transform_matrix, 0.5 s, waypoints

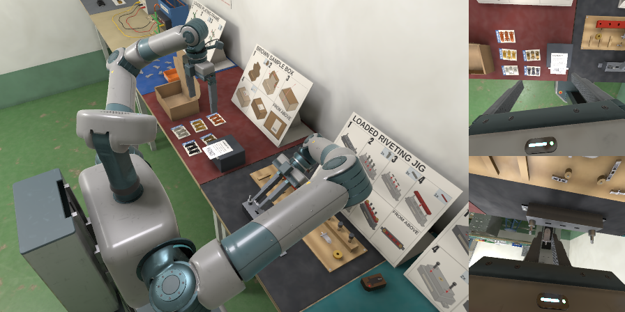R 433 33 906, -82 1 -57, 0 -100 -1, 24. L 424 411 1092, 0 0 -100, 16 -99 0, 128. Base. Camera 28 -600 1804, 33 66 -68, 87 -49 -4
right matrix: 0.572 -0.003 -0.820 0.433 0.010 -1.000 0.011 0.033 -0.820 -0.014 -0.572 0.906; gripper: 0.024
left matrix: 0.987 0.163 -0.001 0.424 0.163 -0.987 -0.001 0.411 -0.001 0.001 -1.000 1.092; gripper: 0.128
base: 0.000 0.000 0.000

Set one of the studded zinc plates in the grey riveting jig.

right matrix: 0.565 -0.004 -0.825 0.436 0.009 -1.000 0.011 0.034 -0.825 -0.013 -0.565 0.887; gripper: 0.022
left matrix: 0.987 0.163 -0.001 0.425 0.163 -0.987 -0.001 0.411 -0.001 0.001 -1.000 1.092
